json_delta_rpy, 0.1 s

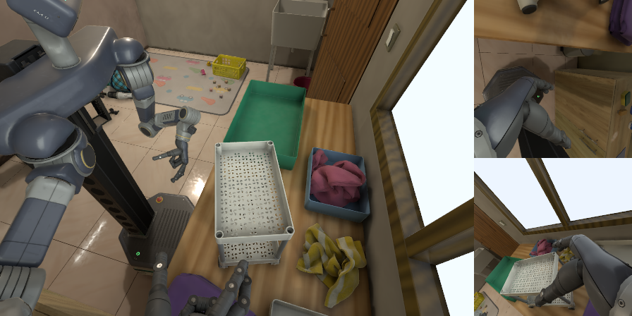R 490 -433 452, -2 91 -42, 100 0 -5, 96, tips 15 -12 123, 24 105 124, 6 106 125, -10 40 66, -22 39 60. L 202 -19 89, -69 -68 -25, -51 22 83, 96, tips 15 12 123, 24 -105 124, 6 -106 125, -10 -40 67, -22 -39 60. Base. Camera 547 -509 788, -7 64 -76, 99 12 1

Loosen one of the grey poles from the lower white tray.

{"left": {"position": {"x": -0.8, "y": -15.9, "z": 10.7}, "rotation": {"roll": -0.5, "pitch": -0.7, "yaw": -1.0}}}
